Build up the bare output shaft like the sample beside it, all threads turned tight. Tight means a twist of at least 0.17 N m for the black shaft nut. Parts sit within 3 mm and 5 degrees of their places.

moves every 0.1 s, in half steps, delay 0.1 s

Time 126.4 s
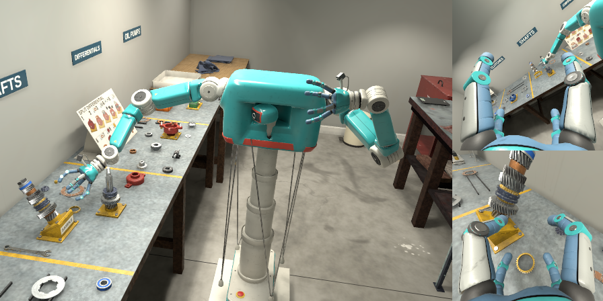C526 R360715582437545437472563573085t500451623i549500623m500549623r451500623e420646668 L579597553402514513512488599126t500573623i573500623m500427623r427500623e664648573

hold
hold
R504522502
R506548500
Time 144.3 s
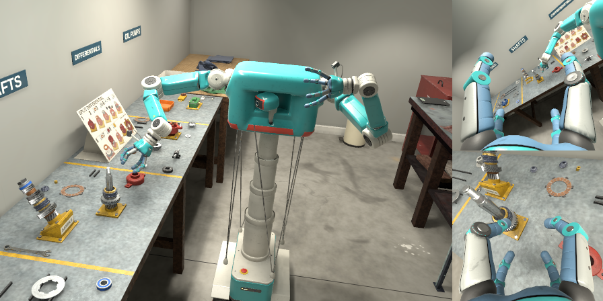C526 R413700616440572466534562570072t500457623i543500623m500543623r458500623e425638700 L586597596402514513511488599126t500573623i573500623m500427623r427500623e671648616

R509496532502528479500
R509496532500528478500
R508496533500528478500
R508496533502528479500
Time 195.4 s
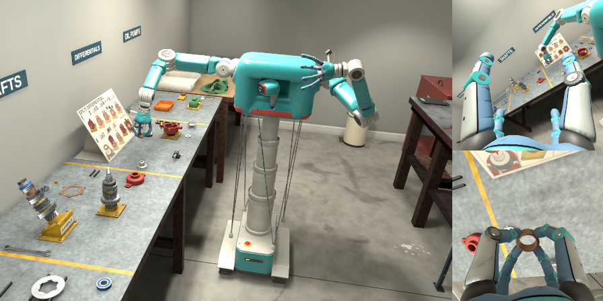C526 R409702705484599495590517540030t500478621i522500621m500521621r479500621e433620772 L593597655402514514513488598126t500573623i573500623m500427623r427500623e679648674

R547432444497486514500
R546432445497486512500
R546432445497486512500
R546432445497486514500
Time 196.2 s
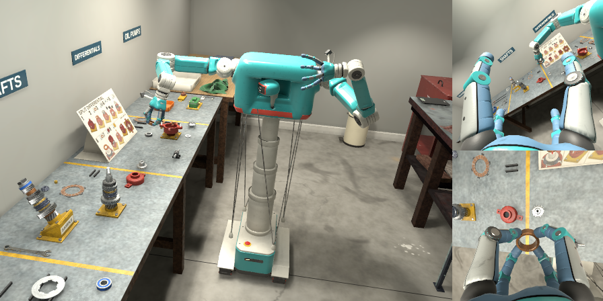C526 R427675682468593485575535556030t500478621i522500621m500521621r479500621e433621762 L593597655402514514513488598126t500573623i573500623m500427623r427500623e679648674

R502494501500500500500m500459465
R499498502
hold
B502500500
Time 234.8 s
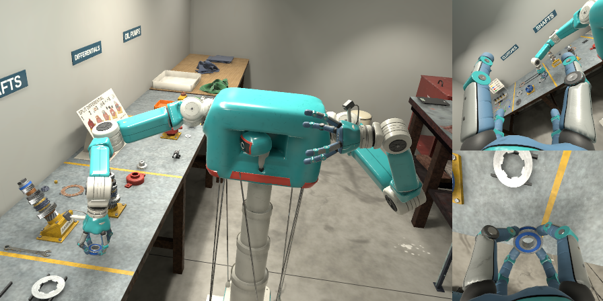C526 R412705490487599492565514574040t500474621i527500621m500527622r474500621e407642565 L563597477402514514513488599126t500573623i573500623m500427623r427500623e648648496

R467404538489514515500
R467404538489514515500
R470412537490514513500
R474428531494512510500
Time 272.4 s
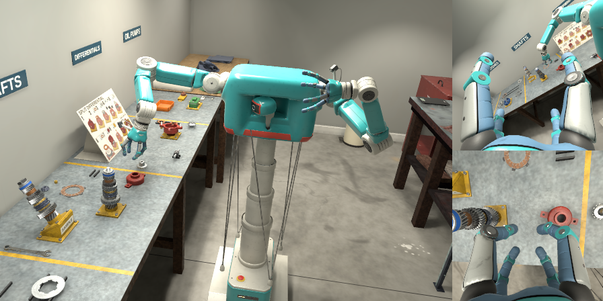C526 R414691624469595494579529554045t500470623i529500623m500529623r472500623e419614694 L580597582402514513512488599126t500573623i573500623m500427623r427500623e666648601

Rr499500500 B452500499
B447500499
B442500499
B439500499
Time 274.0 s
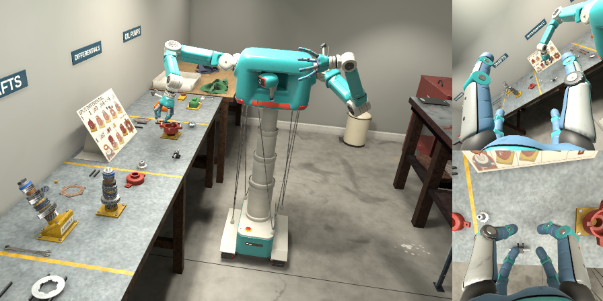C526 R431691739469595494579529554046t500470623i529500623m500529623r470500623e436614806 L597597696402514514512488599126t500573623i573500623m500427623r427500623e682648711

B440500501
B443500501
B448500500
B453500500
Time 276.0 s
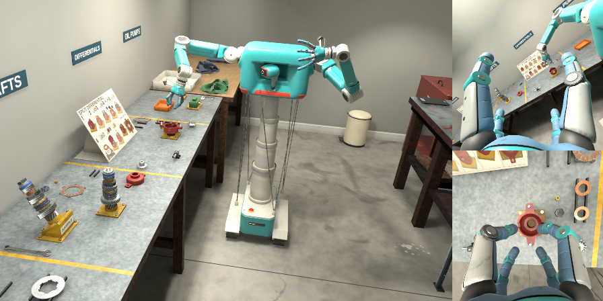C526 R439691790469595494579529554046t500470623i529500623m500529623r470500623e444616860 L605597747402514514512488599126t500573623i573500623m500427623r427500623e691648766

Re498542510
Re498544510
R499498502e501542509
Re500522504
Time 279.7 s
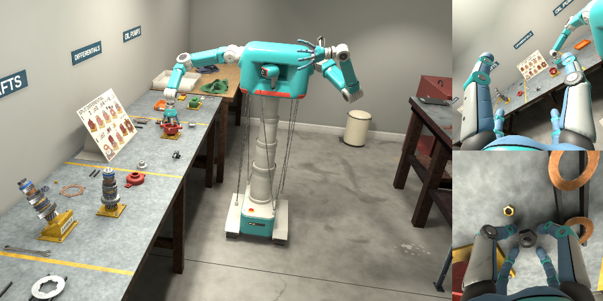C526 R432736816500600500594500533046t500470623i529500623m500529623r470500623e449646876 L605597747402514514512488599126t500573623i573500623m500427623r427500623e691648766

hold
Rt500504500i497500500m500497500r504500500
Rt500512500i489500500m500489500r512500500
hold
Rt500505498i493500498m500493498r508500497
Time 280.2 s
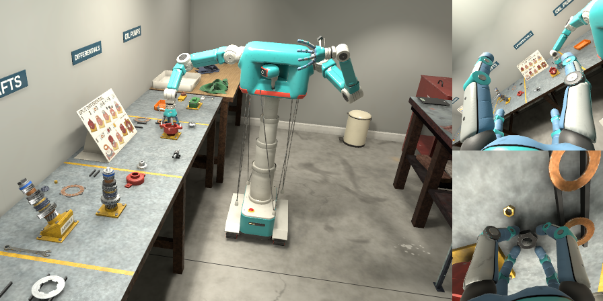C526 R432736816499600500594501533035t500476623i525500623m500525623r476500624e449646876 L605597747402514514512488599126t500573623i573500623m500427623r427500623e691648766

Rt500510495i484500493m500483492r516500492
Rt500517490i477500486m500473484r524500485
R499494502t500519490i476500486m500473484r524500486
R499470502
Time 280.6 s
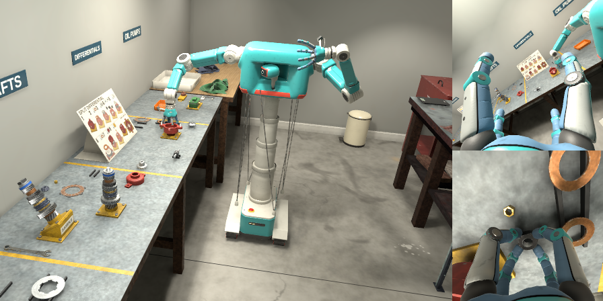C526 R432736816499600500594501533029t500479622i519500622m500522622r481500622e449646876 L605597747402514514512488599126t500573623i573500623m500427623r427500623e691648766

R500444500m500474485
R502428501499496502500
R502420501500492506500
R503408497498488510500
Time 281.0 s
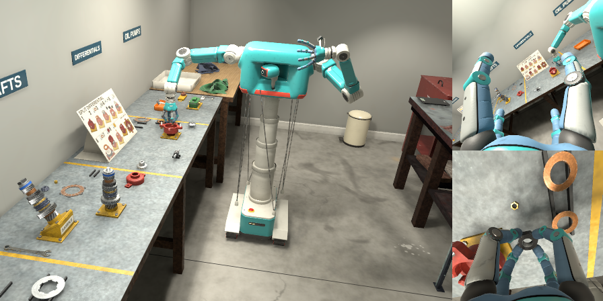C526 R432724816498600499594502535029t500479622i519500621m500521622r481500621e447637878 L605597747402514514512488599126t500573623i573500623m500427623r427500623e691648766

R505398487497484514500
R513402464496480516500
R520414441496480516500
R520426426497480514500
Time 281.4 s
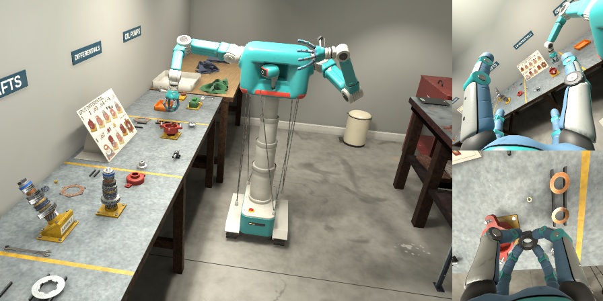C526 R434704810488599496587513547029t500479622i519500621m500521622r481500621e446618877 L605597747402514514512488599126t500573623i573500623m500427623r427500623e691648766

R520430420497482514500e494490456
R519432421497484514500e490538466
R521436422495482513500e489556463
R522436420494482515500e491550453
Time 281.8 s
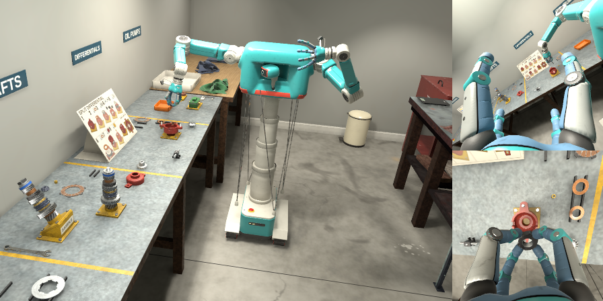C526 R437690795479597492580522556029t500479622i519500621m500521622r481500621e445616868 L605597747402514514512488599126t500573623i573500623m500427623r427500623e691648766

R522436420496482516500e494540441
R519442428497484512500
R515450441496488509500
R509470467496492505500
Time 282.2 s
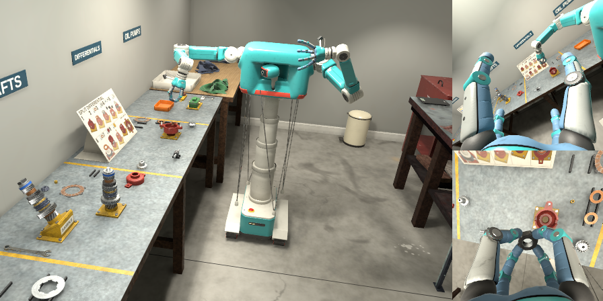C526 R442676776470594485568532566029t500479622i519500621m500521622r481500621e444626857 L605597747402514514512488599126t500573623i573500623m500427623r427500623e691648766

hold
R499496502499500502500i478499488r523499488
hold
hold
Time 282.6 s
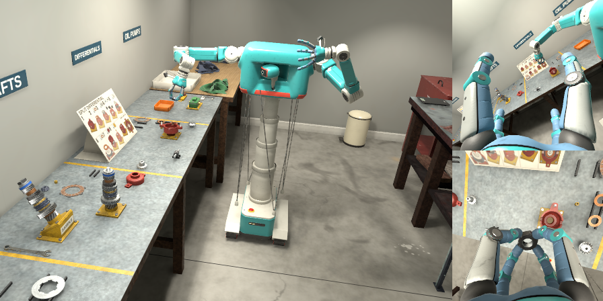C526 R442674773468593483565534567029t500479622i519500621m500521622r481500622e444627853 L605597747402514514512488599126t500573623i573500623m500427623r427500623e691648766

hold
hold
R501498503
R500498504
hold
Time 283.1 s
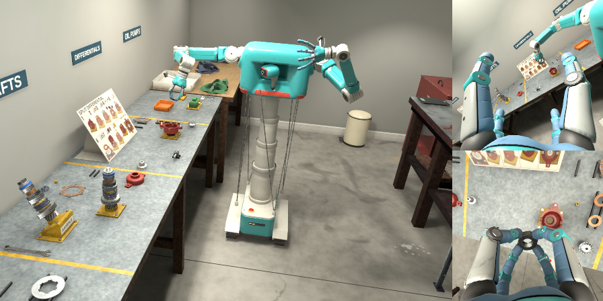C526 R442674773468593483565534567028t500479622i518500621m500521622r481500622e444627853 L605597747402514514512488599126t500573623i573500623m500427623r427500623e691648766

hold
hold
hold
B505500500
B511500500
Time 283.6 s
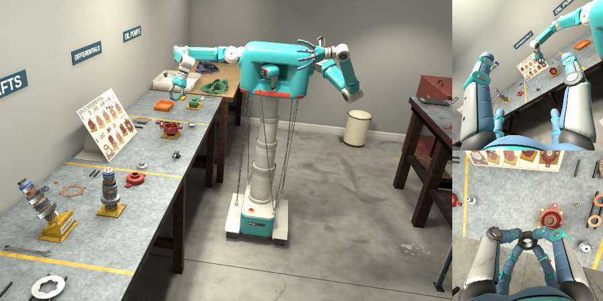C526 R442674773468593483565534567028t500479622i518500621m500521622r481500622e444627853 L605597747402514514512488599126t500573623i573500623m500427623r427500623e691648766

B517500500
Ri479499489m499473485r524499487 B523500500
B529500500
B534500500
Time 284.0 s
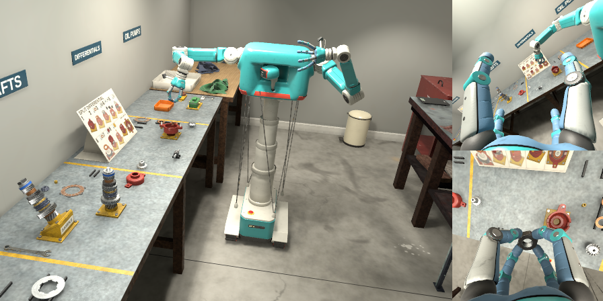C526 R441674766468593483565534567028t500479622i518500621m500521622r481500622e443627846 L604597740402514514512488599126t500573623i573500623m500427623r427500623e689648758

B540500500
B545500500
Ri479499488m499473485r523499487 B550500499
B554500499
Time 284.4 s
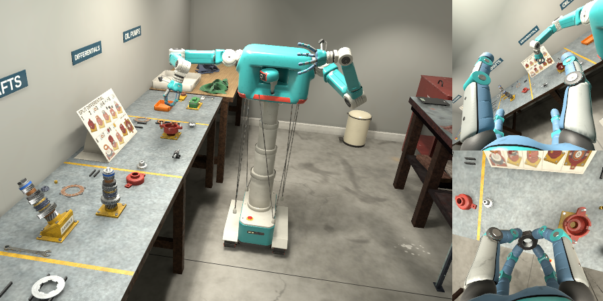C526 R438674746468593483565534567028t500479622i518500621m500521622r481500622e440627829 L601597720402514514512488599126t500573623i573500623m500427623r427500623e687648741

Ri479499488m499473484r523499487 B558500499
Ri479499488m499473484r523499487 B562500499
Ri479499488m499473484r523499487 B565500499
Ri479499488m499473484r523499487 B567500499
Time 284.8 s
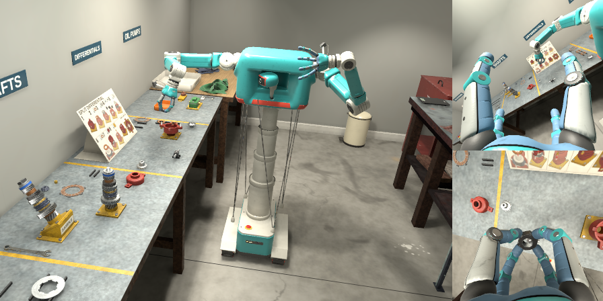C526 R434674720468593483565534567028t500479622i518500621m500521622r481500622e436627804 L597597694402514514512488599126t500573623i573500623m500427623r427500623e683648716

Ri479499488m499473484r523499487 B569500499
Ri479499488m499473484r523499487 B571500499
Ri479499488m499473484r523499487 B572500499
Ri479499488m499473484r523499487 B572499498
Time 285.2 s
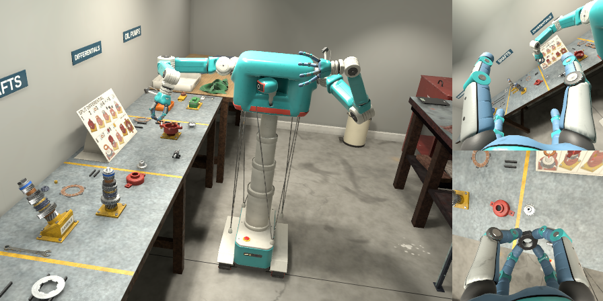C526 R429674690468593483565534567028t500479622i518500621m500521622r481500622e432627774 L592597663402514514512488599126t500573623i573500623m500427623r427500623e678648686

Ri479499488m499473484r523499487 B573499498
Ri479498488m499473484r523498487 B572499501
Ri479498488m499473484r523498487 B570500503
Ri479498488m499473484r523498487 B568500502
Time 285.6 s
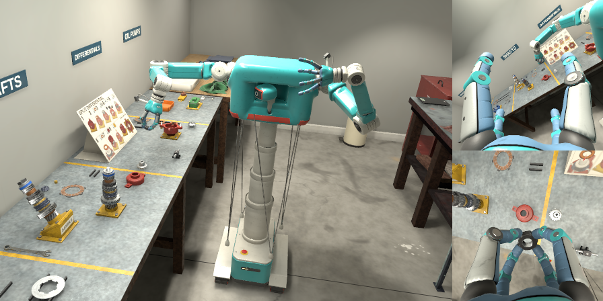C526 R424674659468593483566534567028t500479622i518500621m500521622r481500622e427627743 L586597632402514515513488598126t500573623i573500623m500427623r427500623e673648654

Ri479498488m499473484r523498487 B567500502
Ri479498488m499473484r523498487 B564500502
Ri479498488m499473484r523498487 B561500502
Ri479498488m499473484r523498487 B557500502
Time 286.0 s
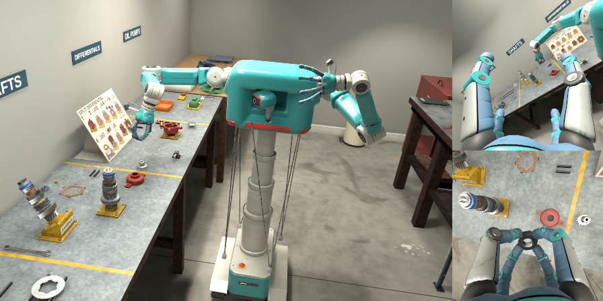C526 R420674634468593483566534567028t500479622i518500621m500521622r481500622e422627714 L582597606402514515513488598126t500573623i573500623m500427623r427500623e668648625

Ri479498488m499473484r523498487 B553500502
Ri479498488m499473484r523498487 B549500502
Ri479498488m499473484r523498487 B544500501
Ri479498488m499473484r523498487 B538500501
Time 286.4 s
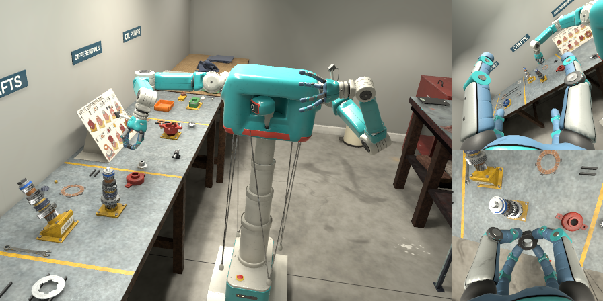C526 R416674608468593483566534567028t500479622i518500621m500521622r481500622e418627690 L578597580402514514513488598126t500573623i573500623m500427623r427500623e664648601

R502496505i479498488m499473484r523498487 B533500501
Ri479498488m499473484r523498487 B528500500
Ri479498488m499473484r523498487 B522500500
Ri479498488m499473484r523498487 B515500500
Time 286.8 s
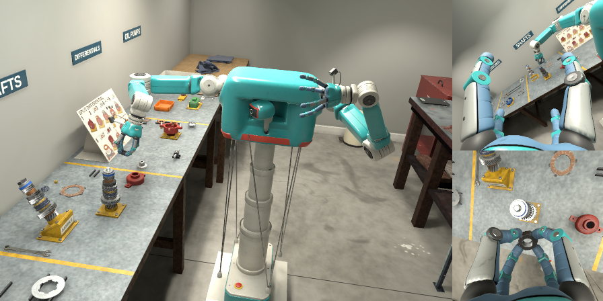C526 R414674594468593483566534567028t500479622i518500621m500521622r481500622e416627675 L576597567402514514513488598126t500573623i573500623m500427623r427500623e662648586

Ri479498488m499473484r523498487 B509500500
Ri479498488m499473484r523498487
Ri479498488m499473484r523498487
Ri479498488m499473484r523498487
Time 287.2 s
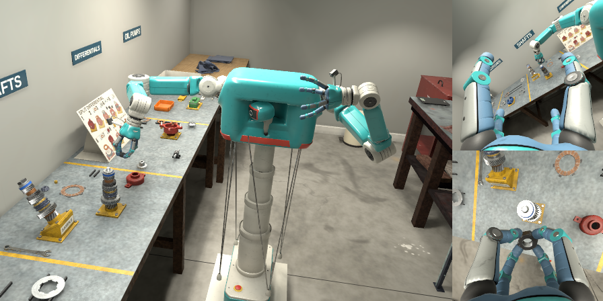C526 R413674591468593483566534567028t500479622i518500621m500521622r481500622e415627671 L575597564402514514513488598126t500573623i573500623m500427623r427500623e661648582

Ri479498488m499473484r523498487
Ri479498488m499473484r523498487
Ri479498488m499473484r523498487
Ri479498488m499473484r523498487
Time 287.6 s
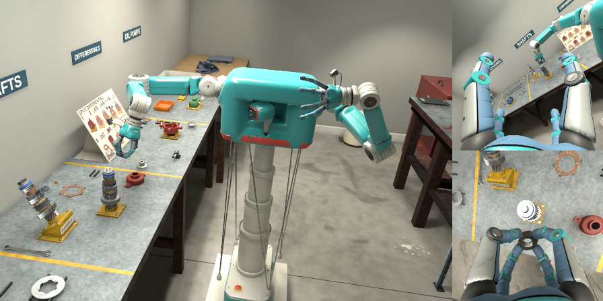C526 R413674591468593483566534567028t500479622i518500621m500521622r481500622e415627671 L575597563402514514513488598126t500573623i573500623m500427623r427500623e661648582

Ri479498489m499473484r523498488
Ri479498489m499473484r523498488
Ri479498489m499473484r523498488
R500498500501500498500i479498488m498473484r523498487
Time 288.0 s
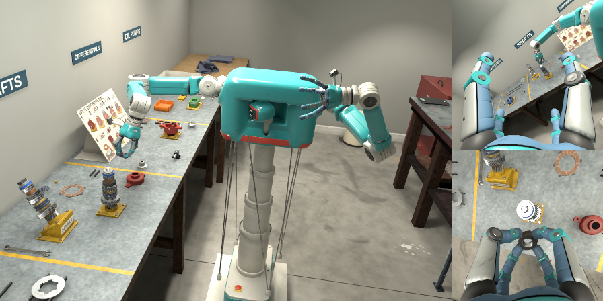C526 R413674591468593483566534567028t500479622i518500621m500521622r481500622e415627671 L575597564402514514513488598126t500573623i573500623m500427623r427500623e661648582

R497502497504500491500i479498489m498473484r523498487
R494506493509500484500i479498489m498473484r523498487
R491508490511500479500i479498489m498473484r523498487
R489510489512500477500i479498489m498473484r523498487
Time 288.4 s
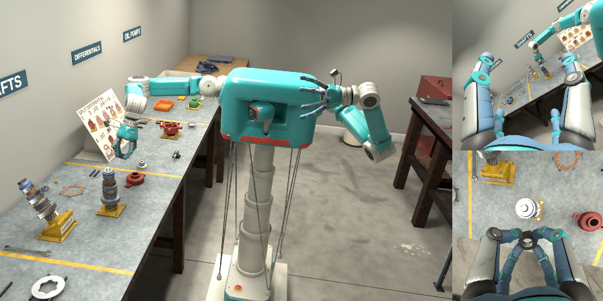C526 R412676590476596488568526568028t500479622i518500621m500521622r481500622e415629669 L575597564402514514513488598126t500573623i573500623m500427623r427500623e661648582

R489512489512500475500i479497489m498473484r523498487
R489512489512500475500i479497489m498473484r523497487
R491508490511500479500i479497489m498473484r523497487
R496506494508500486500i479497489m498473484r523497488
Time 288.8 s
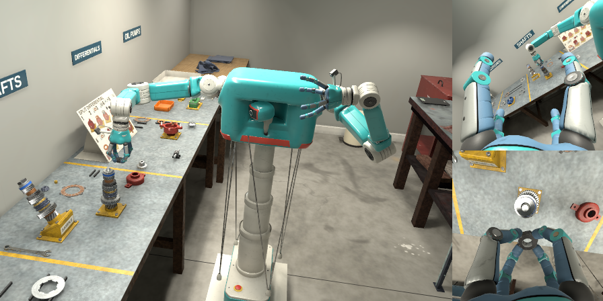C526 R410679587495600497571506570028t500479622i518500621m500521622r481500622e416633662 L575597564402514514513488598126t500573623i573500623m500427623r427500623e661648582

R499502497503500493500i479497489m498473484r523497488
Ri479497489m498473484r523497487
Ri479497489m498473484r523497487
Rt500519490i479497489m498473484r523497487
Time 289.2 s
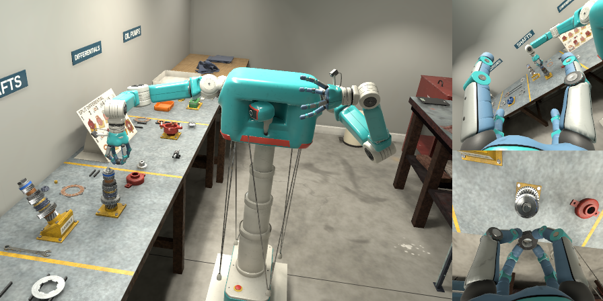C526 R410680586500600500572500570028t500479622i518500621m500521622r481500622e417635658 L575597564402514514513488598126t500573623i573500623m500427623r427500623e661648582

Ri479497489m498473484r523497487
Ri479497489m498473484r523497487
Ri479497489m498473484r523497487
R500496500i479497489m498473484r523497487
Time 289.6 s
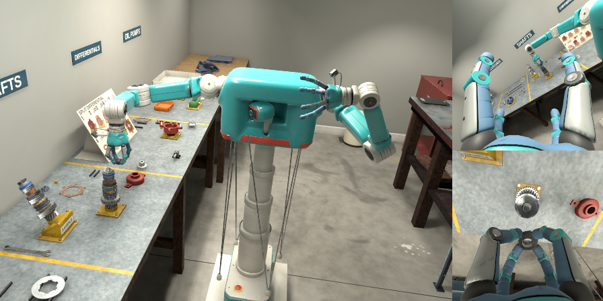C526 R410680586500600500572500570028t500479622i518500621m500521622r481500622e417635658 L575597564402514514513488598126t500573623i573500623m500427623r427500623e661648582

Ri479497489m498473484r523497487
Ri479497489m498473484r523497487
Ri479497489m498473484r523497487
Ri479497489m498473484r523497487
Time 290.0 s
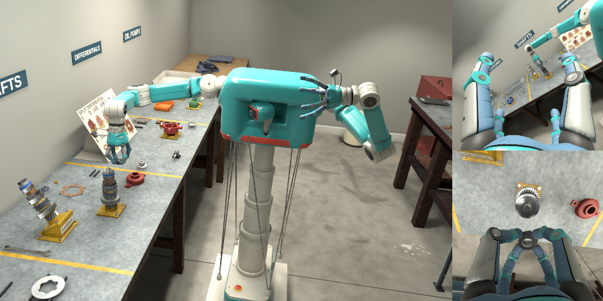C526 R410680586500600500572500570028t500479622i518500621m500521622r481500622e417635658 L575597564402514514513488598126t500573623i573500623m500427623r427500623e661648582

R490500503i479497489m498473484r523497487
R471506501i479497489m498473484r523497487
R459510500500498500500i479497489m498473484r523497487
R457510500i479497489m498473484r523497487
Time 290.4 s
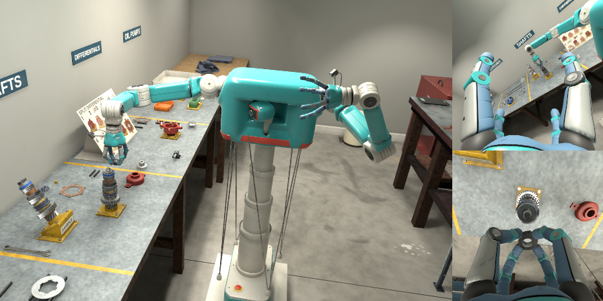C526 R406681586500600500571500570028t500479622i518500621m500521622r481500622e417635658 L575597564402514514513488598126t500573623i573500623m500427623r427500623e661648582

R463510500i479497489m498473484r523497487
R476510501500500500500i479497489m498473484r523497487
R487510501i479497489m498473484r523497487
R495510502i479497489m498473484r523497487
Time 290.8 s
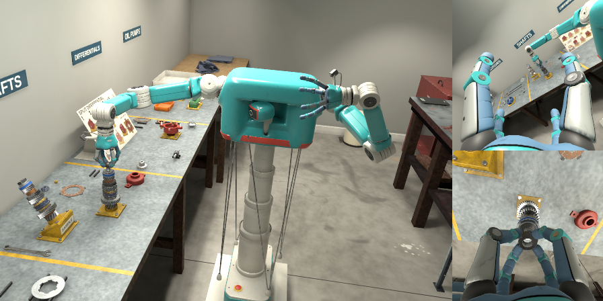C526 R399683586500600500571500570028t500479622i518500621m500521622r481500622e418636656 L575597564402514514513488598126t500573623i573500623m500427623r427500623e661648582

R499510502i479497489m498473484r523497487
R501508503i479497489m498473484r523497487
R501504503i480497489m498473484r523497487
Ri480497489m498473484r523497487
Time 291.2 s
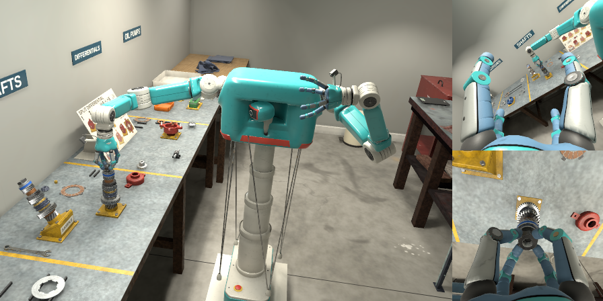C526 R399686586500600500571500571028t500480622i519500621m500521622r481500622e418637656 L575597564402514514513488598126t500573623i573500623m500427623r427500623e661648582

Ri480497489m498473484r523497487
Ri479497489m498473484r523497487
Ri479497489m498473484r523497487
Ri479497489m498473484r523497487
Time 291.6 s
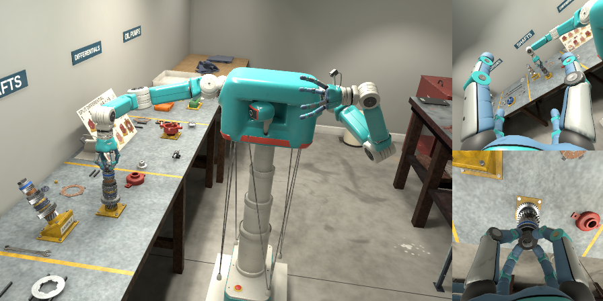C526 R399687586500600500571500570028t500480622i519500621m500521622r481500622e418637656 L575597564402514514513488598126t500573623i573500623m500427623r427500623e661648582

R500496500i479497489m498473484r523497487
Ri479497489m498473484r523497487
Ri479497489m498473484r523497487
Ri479497489m498473484r523497487
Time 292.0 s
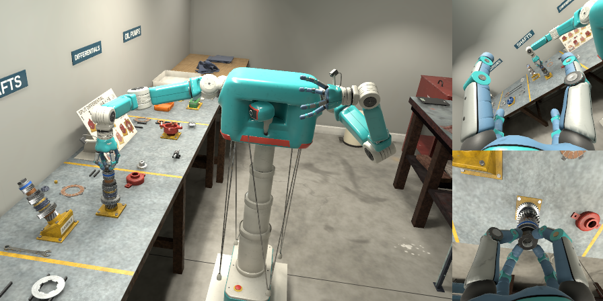C526 R399687586500600500571500570028t500480622i519500622m500521622r481500622e418637656 L575597564402514514513488598126t500573623i573500623m500427623r427500623e661648582

Ri479497489m498473484r523497487
Ri479497489m498473484r523497487
R500496500500506500500i479497489m498473484r523497487
R500496500500526500500i479497489m498473484r523497487
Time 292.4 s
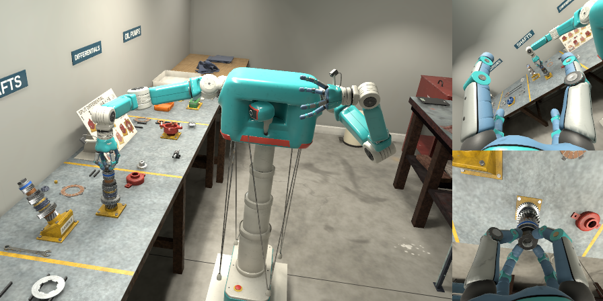C526 R399687586500600500571500570028t500480622i519500622m500521622r481500622e418637656 L575597564402514514513488598126t500573623i573500623m500427623r427500623e661648582

R500498500500550500500i479497489m498473484r523497487
R500498500500576500500i479497489m498473484r522497488
R501498503501596498500i479497489m498473484r522497488
R501498503501606498500i479497489m498473484r522497488
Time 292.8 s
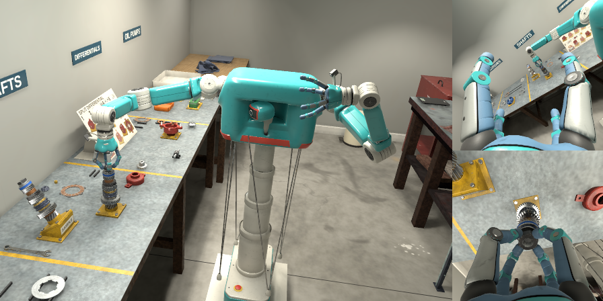C526 R399687586500600500595500533028t500480622i519500622m500521622r481500622e418638656 L575597564402514514513488598126t500573623i573500623m500427623r427500623e661648582

R499498502500608500500i479497489m498473484r522497488
R501498503500606500500i479497489m498473484r522497488
R501498503501604498500i479497489m498473484r522497488
R500498500501606498500i479497489m498473484r522497488
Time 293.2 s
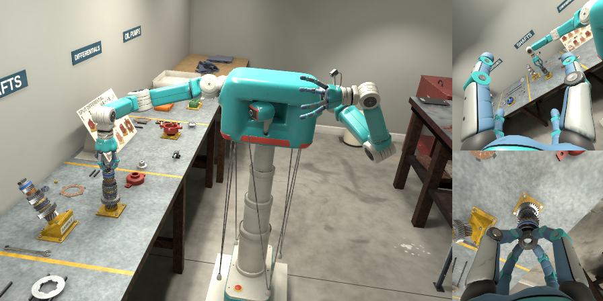C526 R399687586500600500589500454028t500480622i519500622m500521622r481500622e418640656 L575597564402514514513488598126t500573623i573500623m500427623r427500623e661648582

R500498500503606499500i479497489m498473484r522497488
R502498501501606498500i478497489m498473484r522497488
R500498500500606500500i479497489m498473484r522497488
R500496500500606500500i478497489m498473484r522497488
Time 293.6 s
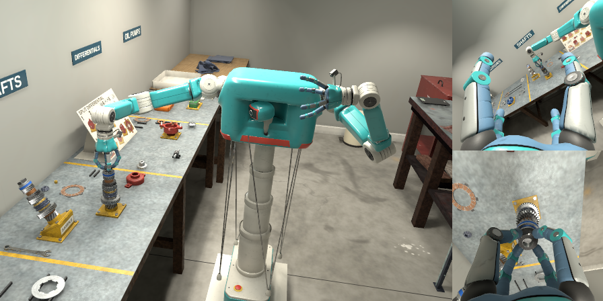C526 R399687586500600500529500404028t500480622i519500622m500521622r481500622e419642655 L575597564402514514513488598126t500573623i573500623m500427623r427500623e661648582

R500496500500606500500i478497488m498473484r522497488
R500498500500606500500i478497488m498473484r522497488
R499496502500604500500i478497488m498473484r522497488
R499496502500604500500i478497488m498473484r522497488
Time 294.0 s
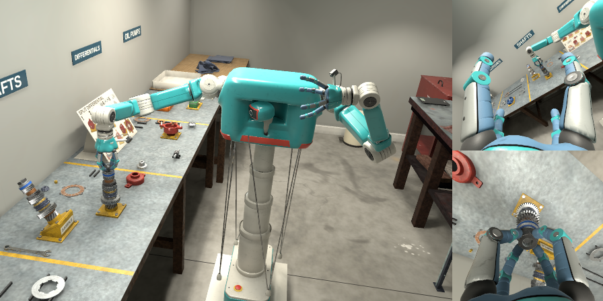C526 R399687586500600500452500412028t500480622i519500622m500521622r482500622e420645654 L575597564402514514513488598126t500573623i573500623m500427623r427500623e661648582

R499496502500606500500i478497488m498473484r522497488
R500496500500606500500i478497488m498473484r522497488e499498497
R500496500500606500500i478497488m498473484r522497488
R500496500500606500500i478497488m498473484r522497488e501502498
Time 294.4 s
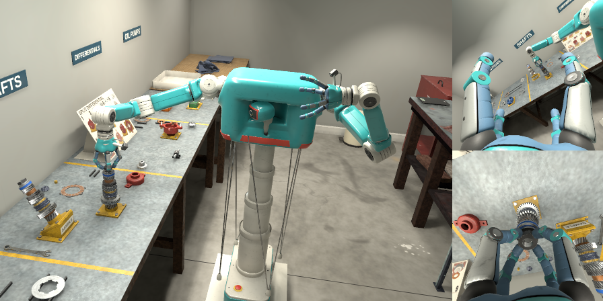C526 R399687586500600500404500473028t500480622i519500622m500521622r481500622e421646654 L575597564402514514513488598126t500573623i573500623m500427623r427500623e661648582

R500496500501606498500i478496488m498473484r522496488e498494499
R500496500501606498500i478496488m499473484r522496488
R499496502500606500500i479496488m499473484r522496488e501502498
R499496502500606500500i479496488m499473484r522496487
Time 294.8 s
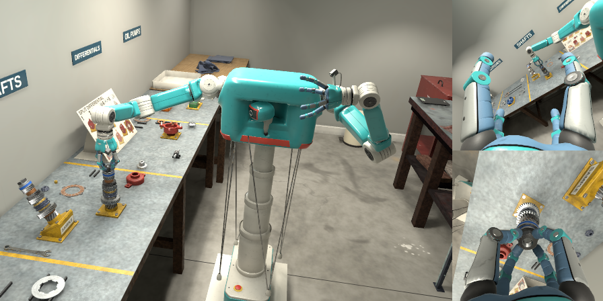C526 R399687586501600500414500551028t500480622i519500622m500521622r481500622e421646653 L575597564402514514513488598126t500573623i573500623m500427623r427500623e661648582

R499494502502606501500t500519489i479496488m499473484r522496487e498494499 L501498503
R499494502502606501500i479496488m499473484r522496487
R499494502500594500500i479496488m499473484r522496487
R499494502500556500500i479496489m498473484r523496487
